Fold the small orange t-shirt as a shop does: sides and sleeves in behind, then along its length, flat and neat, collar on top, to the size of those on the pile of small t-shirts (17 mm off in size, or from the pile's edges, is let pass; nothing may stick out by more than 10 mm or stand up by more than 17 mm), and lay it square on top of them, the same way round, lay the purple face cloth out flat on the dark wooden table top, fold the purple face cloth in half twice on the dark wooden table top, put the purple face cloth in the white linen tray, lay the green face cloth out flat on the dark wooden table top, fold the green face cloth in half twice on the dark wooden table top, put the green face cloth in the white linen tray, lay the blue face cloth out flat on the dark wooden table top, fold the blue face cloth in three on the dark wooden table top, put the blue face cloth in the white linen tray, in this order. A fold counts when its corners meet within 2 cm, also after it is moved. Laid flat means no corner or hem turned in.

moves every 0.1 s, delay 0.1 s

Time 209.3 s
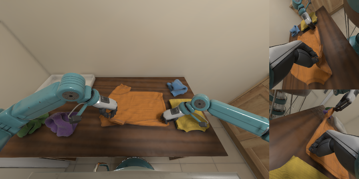C548 R548632302499600500400499501000t513546622i521546624m504547624e622571256 L468602299480598492409478465000t518453622i522445625m506449624e390572275 E500549

L503500519499486504500
L503500522498485504500
L503500523498485504500
L502503522497487504500
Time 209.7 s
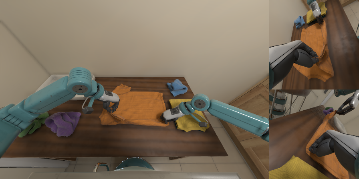C548 R548632302499600500400499501000t513546622i521546624m504547624e622571255 L469602307477596485419473449000t518453622i522445625m506449624e395572280 E500549

L502507522497489505500
L502511522496490505500
L502513523496490505500
L502514522497491504500
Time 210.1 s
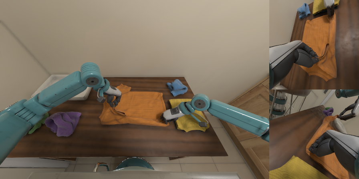C548 R548632302499600500400499501000t513546622i521546624m504547624e622571255 L470606317473593475432463437000t519453621i522445626m506449624e403573286 E500549

L502515520497491504500
L502515519496492504500
L502516518495494504500
L501516518496495504500i497526487
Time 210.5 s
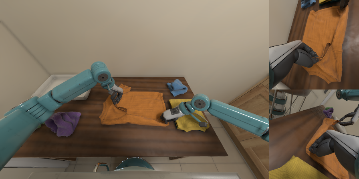C548 R548632302499600500400499501000t513546622i521546624m504547624e622571255 L471613325471589466441455433000t519453621i522444626m506449623e410573289 E500549

L501517517496495504500
L501519516496495504500
L502520515495495504500
L502520515495494504500
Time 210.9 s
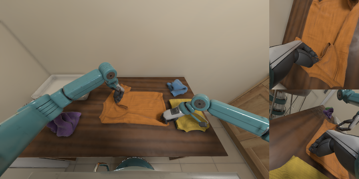C548 R548632302499600500400499501000t513546622i521546624m504547624e622571255 L471620331469585457449447432000t519453621i521444626m506449623e417574292 E500549

L501520514496495503500
L501518510497496503500
L500514507498497502500
hold
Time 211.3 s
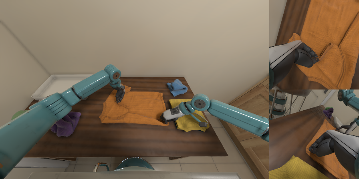C548 R548632302499600500400499501000t513546622i521546624m504547624e622570255 L472627335468581451456441432000t519453621i521444626m506449624e424574294 E500549

L500502501
L500501500500500500500
hold
hold
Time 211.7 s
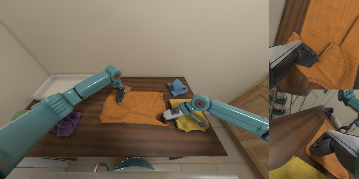C548 R548632302499600500400499501000t513546622i521546624m504547624e622570255 L472628336468581450456441432000t519453621i521444626m506449624e424574294 E500549

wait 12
R501499499
R501496499 L501501501
R500491500 L501502501
R500487500 L501502501
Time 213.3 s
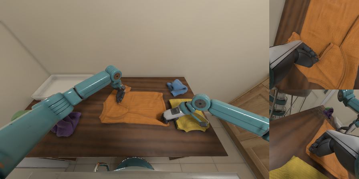C548 R548631301499600500400499501000t513546622i521546624m504547625e622570255 L472628336468581450456441432000t519453621i521444626m506449624e424574294 E500549

R500486500 L500503501
R500486500 L500503501
R500489500
R500492500 L500502500
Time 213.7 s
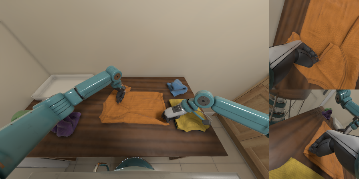C548 R548626302500600500400500501000t513546622i521546624m504547625e623568255 L472629336468581450456441432000t519453621i521444626m506449624e425574294 E500549

R500496500t504513495i498492496m501497497
R500498501
Rt505523488i498484491m501493495
Rt504516492i500487494m500495497
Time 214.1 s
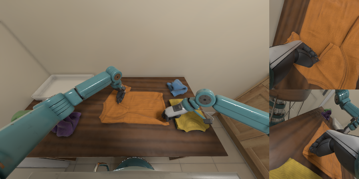C548 R548624302499600500400499501000t513546623i520550625m505549625e623567256 L472630336468581450456441432000t519453621i521444626m506449624e425575294 E500549

Rt503514493i500488495m499496498
Rt501505497i499495498m499499499
Rt500501498i497500500m499500500 Lt501476487i498524488m499507496
Rt500492500i499506501m500506501 Lt499492496i499511494m499499499
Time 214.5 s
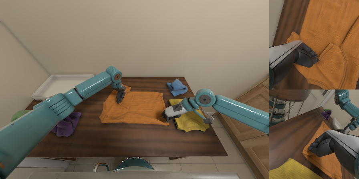C548 R548624302499600500400499501000t513547621i523548625m503550625e623567256 L472630336468581450456441432000t519453621i521444626m505449624e425575294 E500549

Rt500483502i501515503m499513502 Lt497511502i500497499m499489501
Rt500480503i501515502m499515502 Lt496519503i500492500m500486502
Rt500486502i500514501m500511500 Lt496521503i500493499m500487502
Rt500494501i499507500m501505500 Lt498512502i500494500m500494501
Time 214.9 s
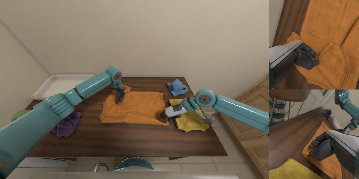C548 R548624302499600500400499501016t513531623i524561627m502563626e623567256 L472630336468581450456441432012t516465623i521439625m504438625e425575294 E500549

Rt501498500i498503499 Lt500503500i500498500m500499500
Rt501500501m501500500
hold
Lt500499500
Rt501501500i500499500m500499499
Rm501499499
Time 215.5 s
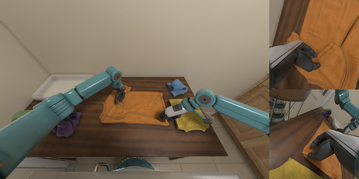C548 R548624302499600500400499501022t514528624i522565626m504565625e623567256 L472630336468581450456441432021t515471624i521435625m504435625e425575294 E500549

Rt501501500
Ri499500500
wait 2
L500500500503500498500
R499499500 L500500500506500496500
R499497501 L500500500509500494500
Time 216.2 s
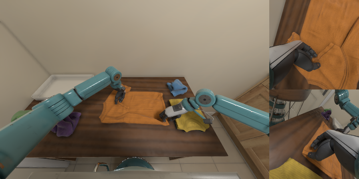C548 R548624302499600500400499501021t515529624i521565626m504565625e623567256 L472630337470584454455445430021t515471624i521435625m504435625e422576293 E500549

R499496502 L501500500512500493500e478505489
R500496503 L501501500514500492500
R500496504 L501501500514500491500
R499496504 L500500501513500491500
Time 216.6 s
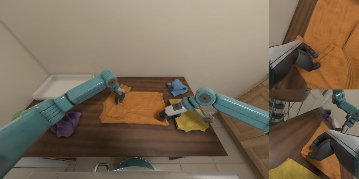C548 R548623303500600500400500501021t515529624i521565626m504565625e623567256 L473630337479592468450462422021t515471624i521435625m504435625e416578289 E500549

R499496505 L501500501513500491500
R500497506500502500500 L501500501513500491500
R500497506500505500500 L501500501514500491500
R500496508500508499500 L501499502514500492500
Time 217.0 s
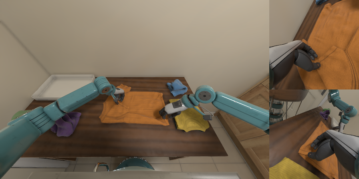C548 R548621305499600500400499504021t515529624i521565626m504565625e622567258 L474630339493599489446487417021t515471624i521435625m504435625e405582280 E500549

R500496509500510499500 L501499502514500492500
R500496511500511500500 L501499503514500491500
R500496512500511500500 L501499503513500491500
R500497513500512500500 L502499504511500493500
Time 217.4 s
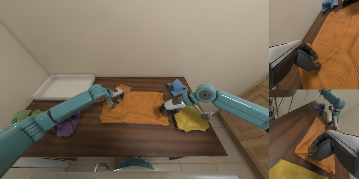C548 R548619310500600500402500519021t515529624i521565626m504565625e622567258 L475630340506599509446510416021t515471624i521435625m504435625e400586273 E500549

R500497514500513500500 L503500505510500494500
R501497514500514500500 L505500508
R501497515500515500500 L506501510
R501498516500516500500 L507500512
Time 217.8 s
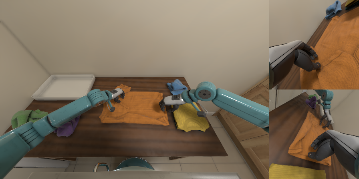C548 R548618315500600499407500536021t515529624i521565626m504565625e622567259 L476630343511598517447521418021t515471624i521435625m504435625e400588270 E500549

R501499516500516500500 L507500512
R501499516500516500500 L507500512
R501499517500516500500 L506500512
R501499518500516499500 L503500511
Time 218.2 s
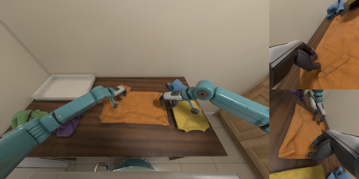C548 R548618322500600499419501559021t515529624i521565626m504565625e620569260 L480630349511598517447520418021t515471624i521435625m504435625e405587275 E500549

R500499518499515498500 L501499510499499500500
R499500518497514498500 L500497509498499501500
R499500518497514497500 L500495509497499502500
R500500519497514497500 L499493509497499502500
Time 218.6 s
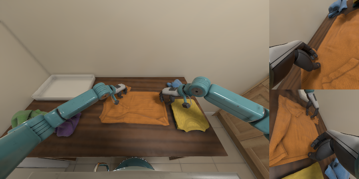C548 R549617330502600495434505575021t515529624i521565626m504565625e616571265 L480629353509598515448517417021t515471624i521435625m504435625e407586278 E500549

R500500519496514497500 L498491508497499502500
R500500519496514497500 L497490507498499502500
R499500519496514497500 L496489507498499502500
R499500520497514497500 L496487507497499501500e499488510
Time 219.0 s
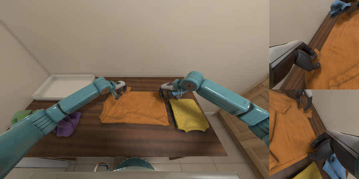C548 R549617337504599489448511585021t515529624i521565626m504565625e612572270 L479626355507599512448513415021t515471624i521435625m504435625e408584281 E500549

R500500519497513497500 L495487507497499501500
R500500516497511498500 L495489505498499501500
R500500511498508498500 L496492503498500501500
R500500506499504499500 L497495501499500501500
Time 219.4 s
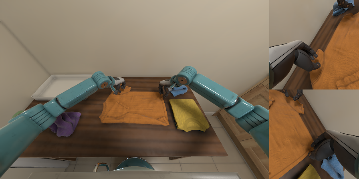C548 R549617344506598483466518592021t515529624i521565626m504565625e605573277 L477620358505600508449509414021t515471624i521435625m504435625e408579285 E500549

R500500502 L499498501
hold
hold
hold
R500501502499503500500 L500500503499500500500
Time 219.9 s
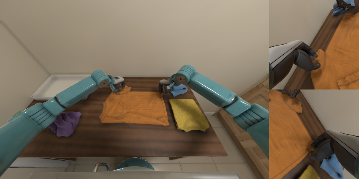C548 R549617345506598483467518592021t515529624i521565626m504565625e604573278 L477620358504600508449509414021t515471624i521435625m504435625e408579285 E500549

R501502505497507500500e496497505 L500501507498500501500
R502502508496511500500 L501501511498500502500
R502502509494513500500 L501502513497501502500
R502502510493514500500 L501502515496501502500
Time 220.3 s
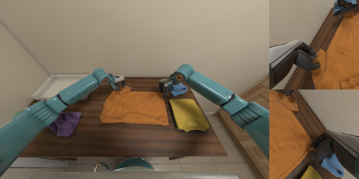C548 R549618347503597476480524595021t515529624i521565626m504565625e601572281 L477620362502600504449505414021t515471624i521435625m504435625e412577288 E500549

R502502511494515500500 L501502516496501502500
R502503511494515500500 L501502516497500502500
R503503510494515500500 L501502516497500503500
R502502510493515500500 L501501516496501503500
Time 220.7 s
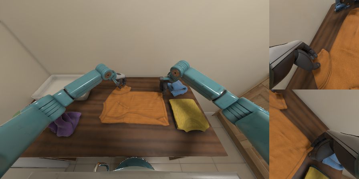C548 R550619351496594467500533594021t515529624i521565626m504565625e595572285 L477621368499600499448499415021t515471624i521435625m504435625e419574293 E500549

R502502510493515500500 L501501516496501502500
R503503510494515500500 L501502515497500502500
R503503510494515499500 L501502516497500502500
R503503510494515500500 L501501516497501502500
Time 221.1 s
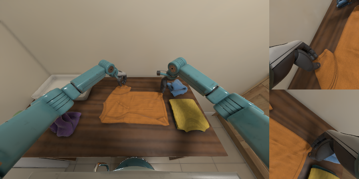C548 R551620355488591460520542588021t515529624i521565626m504565625e589571290 L477622375496600493447492415021t515471624i521435625m504435625e428569297 E500549

R502503510494514500500 L501502516497501502500
R502504509494513500500 L501503514497501502500
R502507507495511500500 L501506511497500502500
R501511504 L500511506
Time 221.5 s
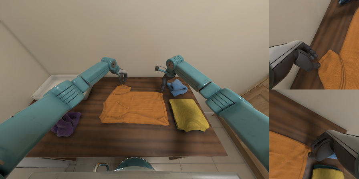C548 R552622359479587455536549579021t515529624i521565626m504565625e582568293 L478623380493599488446487417021t515471624i521435625m504435625e441563301 E500549

R500515501499502500500 L500515502
R500518499 L499517500
R499517498 L499517500
R497513494 L497513498
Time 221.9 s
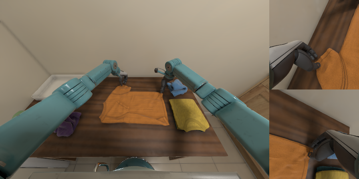C548 R552629358478586455538550578021t515529624i521565626m504565625e580570293 L478630381493599488447486417021t515471624i521435625m504435625e447562301 E500549

R496509491 L496508494e480512497
R496505490 L494506492e472513497
R496502492 L496504492
R498501495
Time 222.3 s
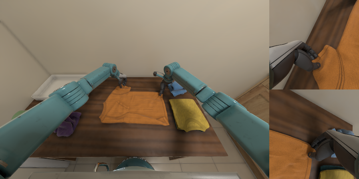C548 R550631355479587455538550578021t515529624i521565626m504565625e582573291 L476632379493599488447486416021t515471624i521435625m504435625e441565300 E500549

R499500498500500500500 L499501498
hold
hold
hold
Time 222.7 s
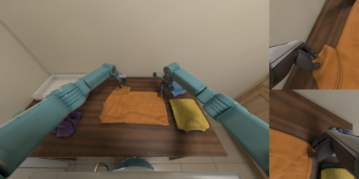C548 R549631354479587455538550578021t515529624i521565626m504565625e582574291 L476632378493599488447486416021t515471624i521435625m504435625e438566299 E500549

hold
R500501499505500497500i501500499 L499501500503500499500
R499501498510500495500t500501500i500498499m500498500 L499501499506501497500t500499500i500502500m500502500
R499501498511500495500t501508498i500494498m500498499 L500501499505501497500t501491498i499505499m500503499
R500501499509500496500t502518495i499488497m500495498e511503493 Lt502480494i499512496m500507498
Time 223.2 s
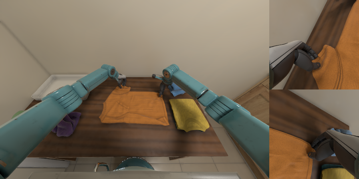C548 R549631354484592465540539583017t515531624i521562624m504563625e586576288 L476633378496600494446493416017t515469624i521437625m504437625e433569298 E500549

R501502500506500498500t503528488i499482493m500491496 L501500502499500500500t503469487i499520492m500510496
R501501501504500499500t504529486i499481492m500490496 L501500502498500501500t503472486i499518492m500510496
Ri499483492m500492497 L502499502498500501500t503477488i499517493m500508497
R500500502i499482492 L502500502498500501500
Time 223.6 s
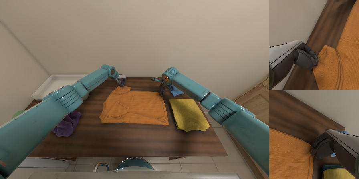C548 R550632354486595471541533585000t515543621i519556623m504555621e588576286 L476633378495600492446491416000t515456620i518443623m504445622e435568299 E500549

R501500502499500500500t504525487i501480492m500495499 L502500503497500502500t504477488i502519492m501506498
R501500503498500501500m500494499 L502500504497500503500t505476488i503520492m501507498
R501500502497500501500t505526486i503479491m501494498 L502500503496500503500
R501500502496500502500t505527486i502478490m501493498 L501499501496500502500t504477488i503519491m500509497e539479504
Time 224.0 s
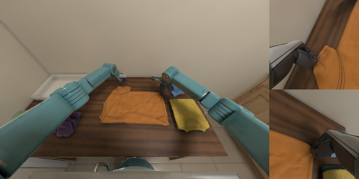C548 R550632355485594468541535584000t515542621i518556624m504554622e587576287 L477633379492599487446485417000t515454620i516445624m504445623e446563300 E500549

R501500502t505528485m501493497 Lt504475486i503521490m500510496e529484502
Ri500477489m500493497 L501499500
Rt504529485m500493497 Li498523489
Lt504479488m501503499
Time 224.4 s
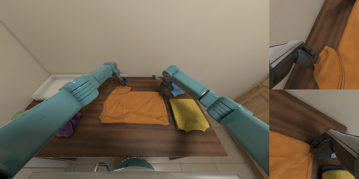C548 R550632356484593466540538584000t516543621i521555624m504552622e586575288 L477632379491599486446483417000t516449619i521445625m504453620e453559301 E500549

Rt504529484i498477489m500493497
Ri499476488m500492496 Lt504478488
Rt504530483 Lt504478487i497524488m500504498
Ri498476488
Lt504477486
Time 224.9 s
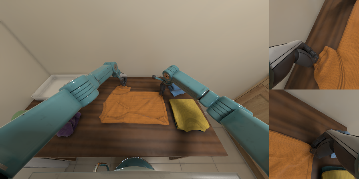C548 R550632356484593466540537584000t516543622i521555625m503551622e586575288 L477632379491599486446483417000t516449620i522445625m505453621e453559301 E500549

Rm502493497 Lm500504498
Ri499475488
hold
Rm500492496
R500499500t504531483 L500499500
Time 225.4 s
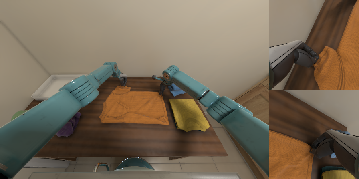C548 R550632356484593466540538584000t516543622i521554625m505551623e586575288 L477632379491599486446483417000t516449620i522445625m504454621e453559301 E500549

R500498500t504532483 L500498501e496501499
R500497500i498475487 L500495501e489503501
R500495500m501492496 L500493500e480505501
R500493500t504532482i498474487 L500491498
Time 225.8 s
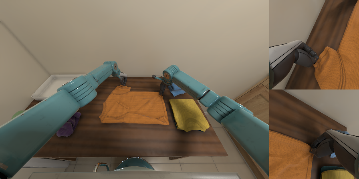C548 R550631356484593466540538584000t516543623i522555625m504551623e586575288 L477630380491599486446483417000t516449620i522445625m504454621e449560301 E500549

R500492500t504532482 L500491496
R500492499m500491495 L500490497
R500494499 L500491498
R500497500
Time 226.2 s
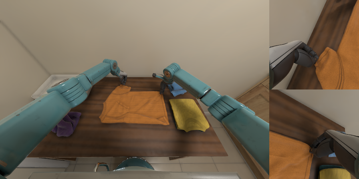C548 R550628355484593466540537584000t516543623i521554626m504551623e587574288 L477626378491599486446483417000t516449620i522445625m504454621e440561301 E500549

hold
hold
hold
L500500500501500499500t504479487
L499500500502500499500t501492495i498512494m500496501
